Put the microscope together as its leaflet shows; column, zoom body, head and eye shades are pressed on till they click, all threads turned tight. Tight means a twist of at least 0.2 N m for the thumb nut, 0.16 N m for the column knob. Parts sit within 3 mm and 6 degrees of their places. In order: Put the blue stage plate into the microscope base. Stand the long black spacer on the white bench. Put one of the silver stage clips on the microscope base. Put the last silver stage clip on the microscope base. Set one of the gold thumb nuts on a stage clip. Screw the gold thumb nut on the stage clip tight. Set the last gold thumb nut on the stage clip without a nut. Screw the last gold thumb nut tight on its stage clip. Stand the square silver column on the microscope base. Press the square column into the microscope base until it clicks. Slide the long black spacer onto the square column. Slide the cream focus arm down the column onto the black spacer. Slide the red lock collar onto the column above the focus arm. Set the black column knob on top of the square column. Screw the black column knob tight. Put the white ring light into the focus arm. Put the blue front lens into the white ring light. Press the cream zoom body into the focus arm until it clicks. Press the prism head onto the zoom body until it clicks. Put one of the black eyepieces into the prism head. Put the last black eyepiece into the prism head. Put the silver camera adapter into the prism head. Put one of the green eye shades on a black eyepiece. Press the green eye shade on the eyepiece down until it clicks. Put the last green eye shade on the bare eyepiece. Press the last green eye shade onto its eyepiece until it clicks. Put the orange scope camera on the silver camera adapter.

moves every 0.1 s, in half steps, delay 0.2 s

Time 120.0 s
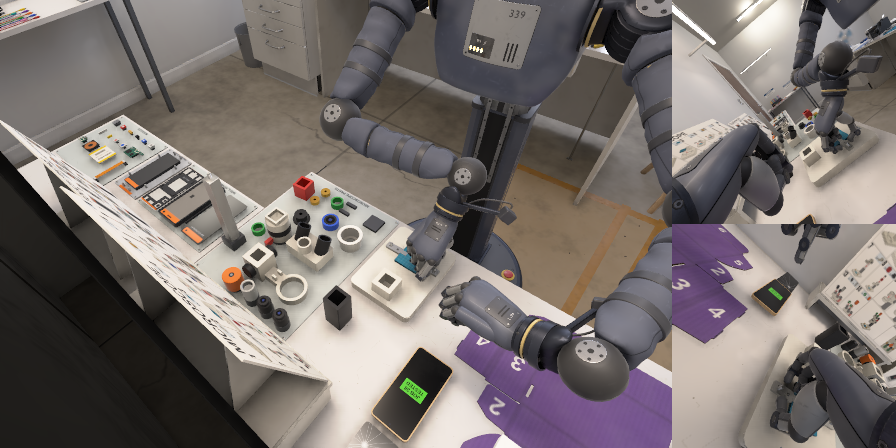C549 R539685373499600503433502425011t517528606i517566608m506544570r490541562l478540556e495633444 L539653333468587538557550435000t521456580i518453624m506456574r490460566l478461560e625613349

R501486503m500500502r500500502l500500501
R501472503
R502468501e490482489
R502472501
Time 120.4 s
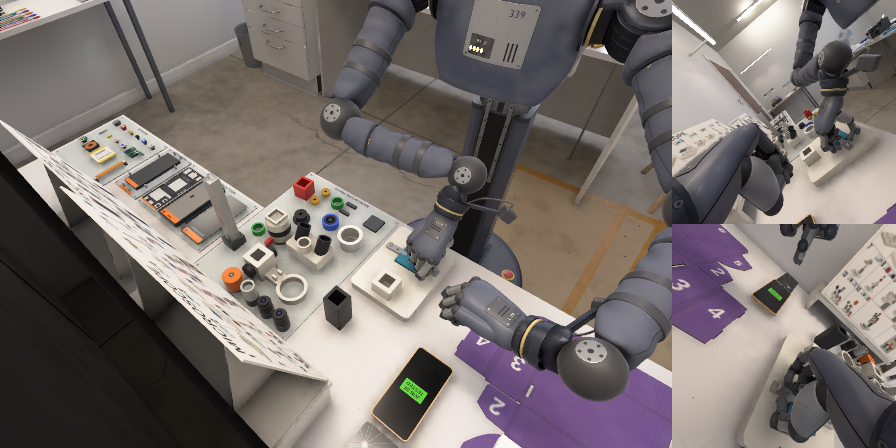C549 R539683373499600503433501425012t518528606i517566608m506544574r490540565l479539559e495633444 L539653333468587538557550435000t521456580i518453624m506456574r490460566l478461560e625613349

R502484501
hold
hold
hold
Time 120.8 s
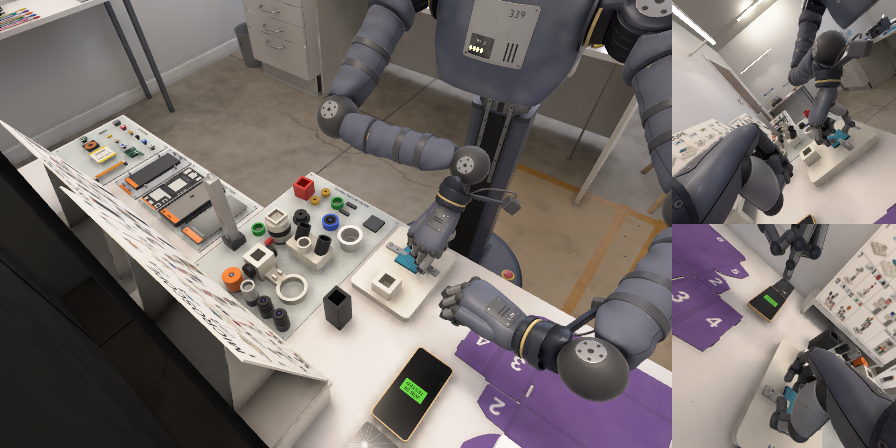C549 R539678373499600503433501425012t518528606i517566608m506544574r490540566l479539559e494630443 L539653333468587538557550435000t521456580i518453624m506456574r490460566l478461560e625613349

Rt500497504i500504505m500500504
Rt500487514i498515515m499503521
Rt500473517i503529516m498525542
Rt499466511i505531509m499549543
Rt499473503i507521501m500550528
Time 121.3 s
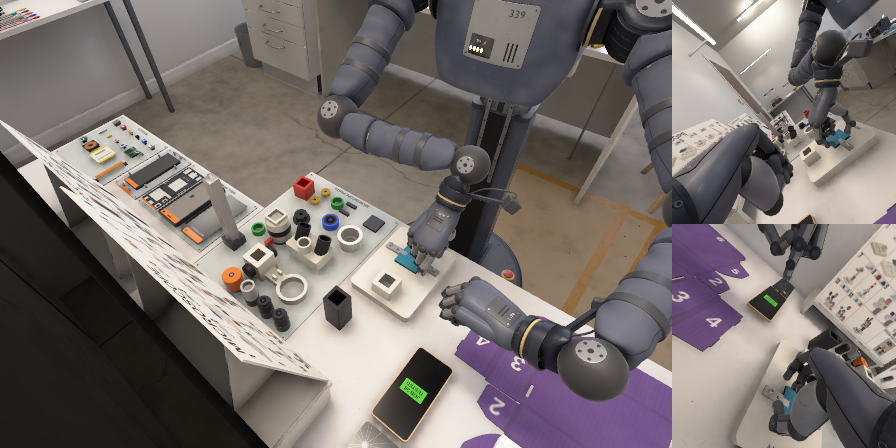C549 R539678373499600503433501425026t518520616i516577620m506544588r490540566l479539559e494630443 L539653333468587538557550435000t521456580i518453624m506456574r490460566l478461560e625613349

Rt498486499i505510499m502536508
Rm502520501
hold
Rm500505500
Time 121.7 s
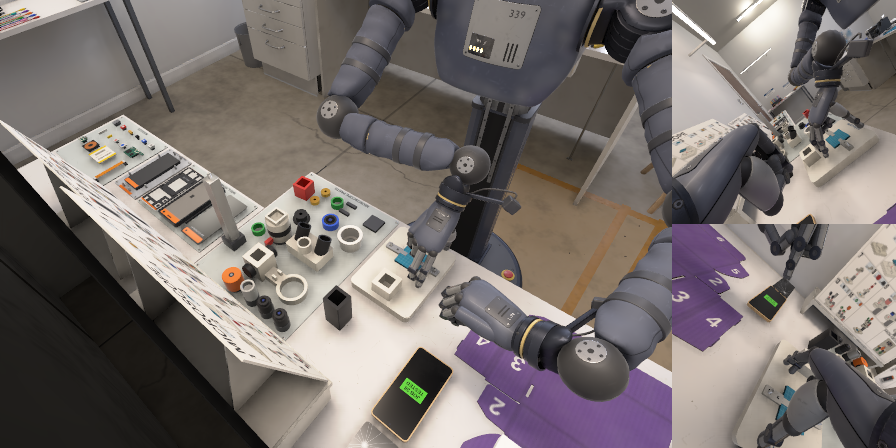C549 R539678373499600503433502425096t516489623i523606624m506599625r490540566l479539559e494630443 L539653333468587538557550435000t521456580i518453624m506456574r490460566l478461560e625613349

hold
hold
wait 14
R490490517500482500500t500512501i500493501m500492500
R476482533500462500500t500517501i500488501m500488500
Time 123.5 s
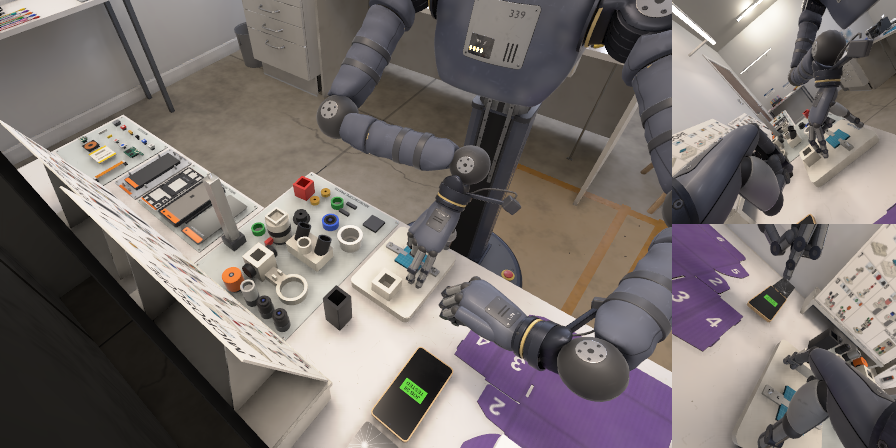C549 R539678373499600503433502425096t515488623i524606624m506606625r490540566l479539559e494630443 L539653333468587538557550435000t521456580i518453624m506456574r490460566l478461560e625613349

R465484544498450499500t500515501i500487500m500488500
R461492547498446499500t500513500i500489500m500488500
R463496548500444500500t499514500i500488500m500488500e424456571
R467498545500444500500t500514500i500488500m500488500e430450568
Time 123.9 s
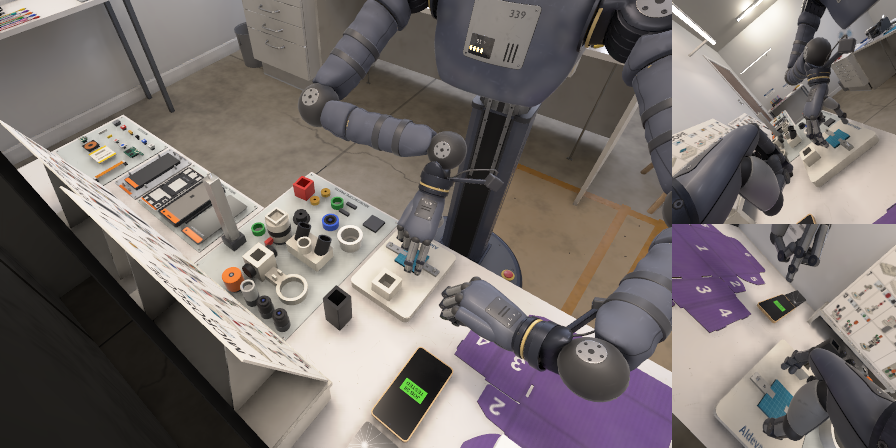C549 R533675380498600502456501410073t516505624i524592625m506594625r490540566l479539559e483627450 L539653333467587538557550435000t521456580i518453624m506456574r490460566l478461560e625613349

R470500543501444498500t500511500i500488500m500488500e440450567
R470500540501442498500t500502500i500490500m500488500e449450563
R472498537498442499500t500501500i500495500m500495500e456444555
R473500535498444499500t500498500i500499500m501500500
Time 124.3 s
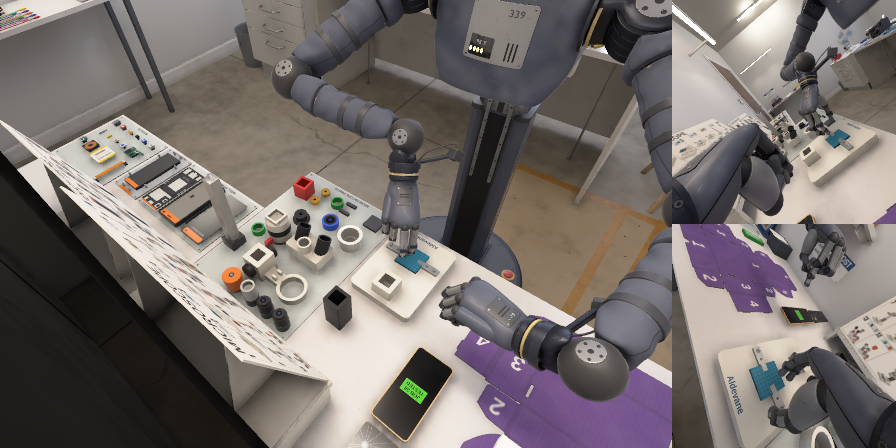C549 R526674388498600502497502400043t515520624i524577625m506578625r490540566l479539559e468618465 L539653333467587538557550435000t521456580i518453624m506456574r490460566l478461560e625613349

R475502534501444498500t500506499i500498499m500498499r500500499l500500499
R476502533501442498500t500502500i500498500m500497500r500501500l501500500
R477502531500442500500t500506499i500496499m500496499r500500499
R478502529500442500500t500499500i500500501m500499500r500500501l500500501
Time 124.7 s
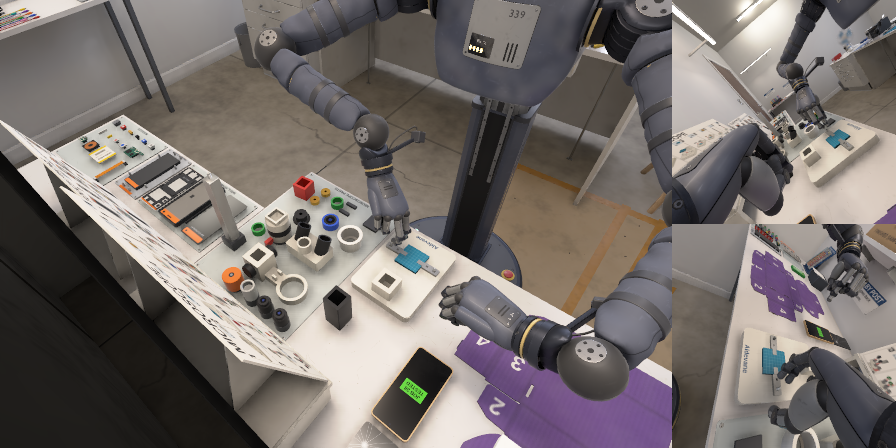C549 R520674396498600501538501408037t515521624i524573625m506574625r490540566l478539559e460606475 L539653333467587538557550435000t521456580i518453624m506456574r490460566l478461560e625613349

R478502526500444500500i500501500
R478500526500446500500m500501501
R481500528500444500500
R483500529501442498500
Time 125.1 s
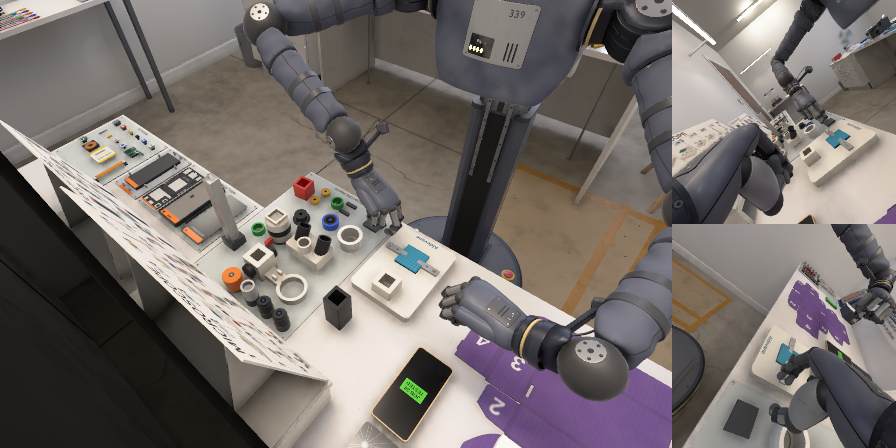C549 R514674401498600499572501431035t515522624i524572625m506572625r490540566l478539560e456593477 L539653333468587538557550435000t521456580i518453624m506456574r490460566l478461560e625613349

R485502530501440498500
R483502529501440498500
R481500528500442500500
R481500528500442500500
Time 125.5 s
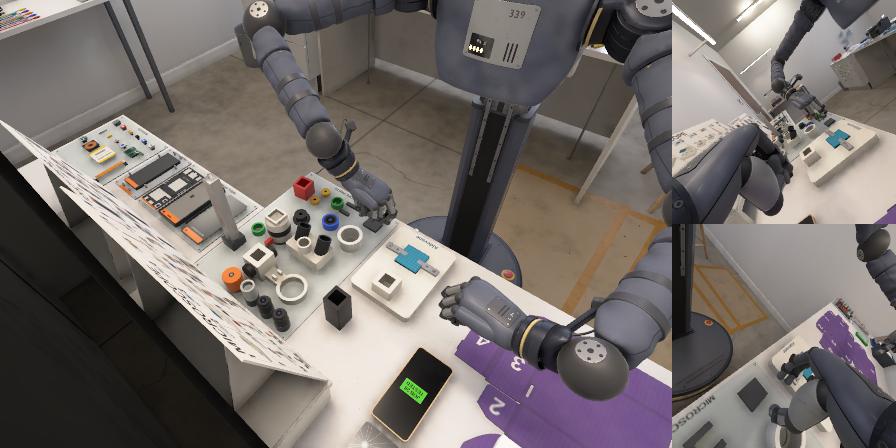C549 R510674407499600499594501466036t515521624i524573625m506573626r490540566l478539560e456593479 L539653333468587538557550435000t521456580i518453624m506456574r490460566l478461560e625613349

R481502528502442501500e505504471
R478502529502442501500e506500466
R478502529500442500500e506502469
R478502529500442500500e507502467
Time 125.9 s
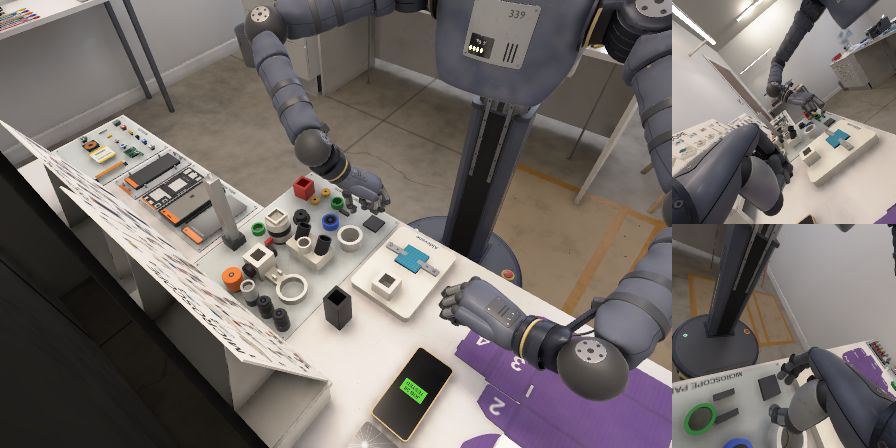C549 R505674412499600499600501508036t515521624i524573625m506573626r490540566l478539560e457595477 L539653333468587538557550435000t521456580i518453624m506456574r490460566l478461560e625613349

R477500531502442501500
R476500533502442501500
R475502534502444501500
R473502535500444500500e504492477
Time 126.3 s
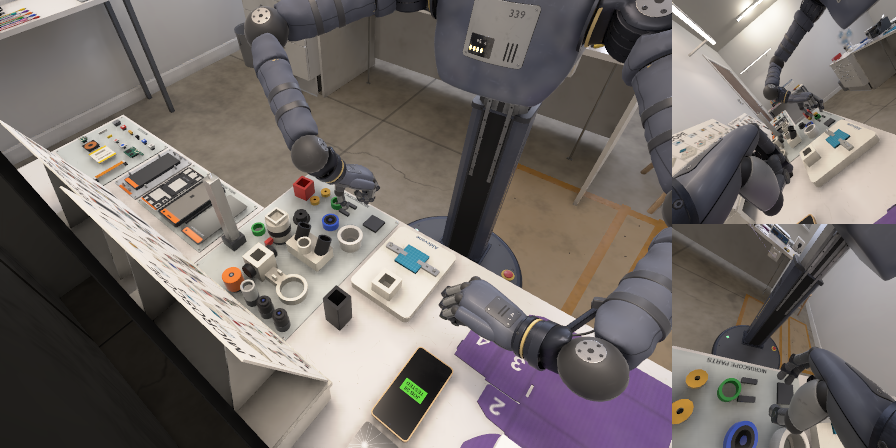C549 R500674418500600499587500549036t515521624i524573625m506573626r490540566l478539560e457594473 L539653333468587538557550435000t521456580i518453624m506456574r490460566l478461560e625613349

R472502537499442502500
R471502538501442503500
R469504542502444501500
R467504545502444501500
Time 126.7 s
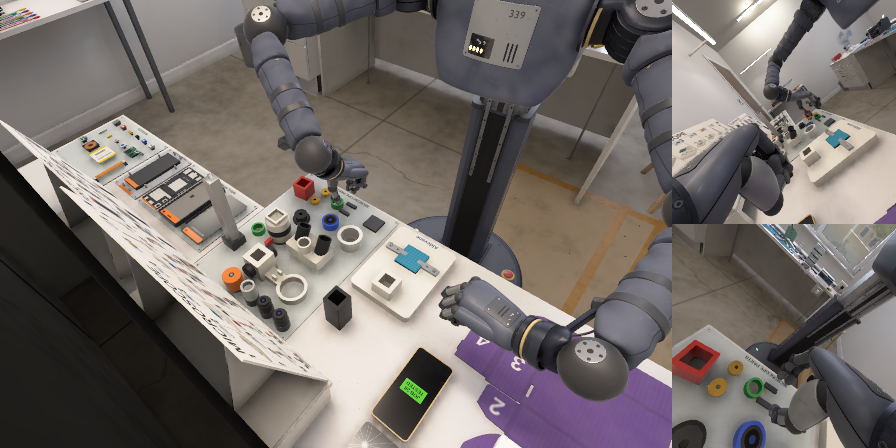C549 R493674425500600499559501580036t515521624i524573625m506573626r490540566l478539560e458592471 L539653333468587538557550435000t521456580i518453624m506456574r490460566l478461560e625613349

R466506547500444500500
R464508546500446500500e497490510
R470518540501456503500e499494502
R478528529501468503500
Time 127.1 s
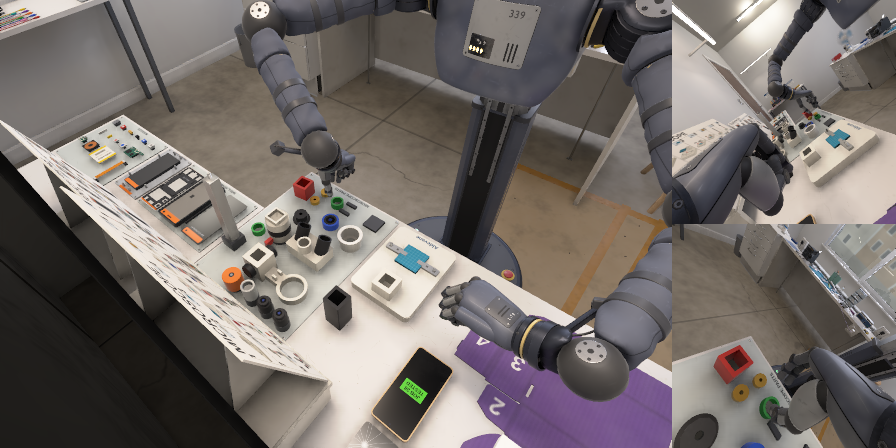C549 R486675434501600499522500598036t515521624i524573625m506573626r490540566l478539560e457591473 L539653333468587538557550435000t521456580i518453624m506456574r490460566l478461560e625613349

R490522517502482501500
hold
R501502503500498500500
hold
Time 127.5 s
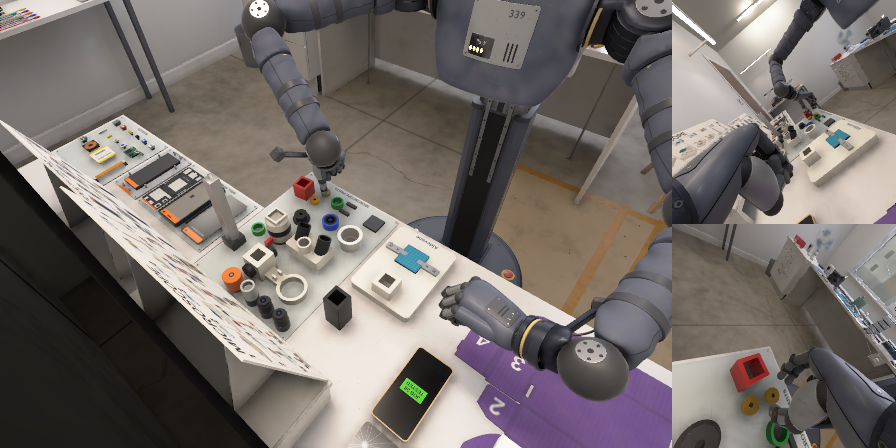C549 R481679439500600500502500600036t515521624i524573625m506573626r490540566l478539560e456590475 L539653333468587538557550435000t521456580i518453624m506456574r490460566l478461560e625613349

hold
R502516501
R503530499t500504500i500497500m500495499
R502534501i500496500m500495499
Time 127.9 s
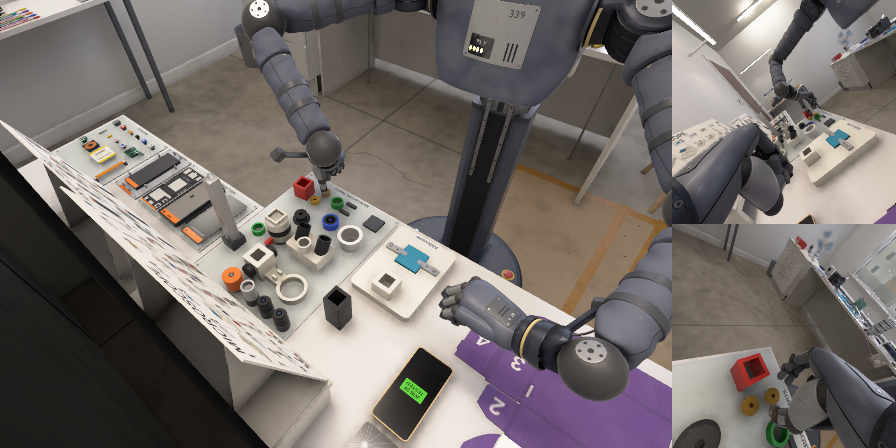C549 R481679439500600500501500600036t515521624i524573625m506573626r490540566l478539560e456590475 L539653333468587538557550435000t521456580i518453624m506456574r490460566l478461560e625613349

R502528501t500504500i500496500m500495500
R501516503t500503500i500496500m500496500
R502506501t500503500i500496500m500496500
Rt500503500i500496500m500495500
